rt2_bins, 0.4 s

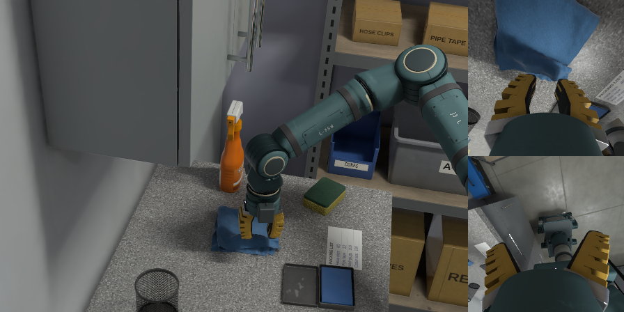R 459 75 248, 0 0 -100, 0 -100 0, 87. L 190 630 57, 0 0 -100, 40 -92 0, 33. Camera -905 384 1058, 78 22 -59, 31 -95 5

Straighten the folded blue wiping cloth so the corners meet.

0 128 128 128 128 128 128 1 131 127 128 128 128 150 215
